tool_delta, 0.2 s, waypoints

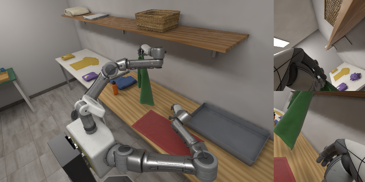R 210 879 875, -12 91 40, 8 -39 92, 59, tips 12 13 134, 25 89 136, 6 89 135, -11 90 131. L 1 478 1166, -38 74 55, 43 67 -61, 0, tips 19 -50 132, 27 -61 136, 6 -61 135, -11 -54 132. Base. Camera 1131, -5 58 81, 100 9 0

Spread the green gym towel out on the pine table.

R517516497493508515499t500500500i500499500m500499500r500499500 L500502502t502476487i495519492m500510495r500500500 B500500500
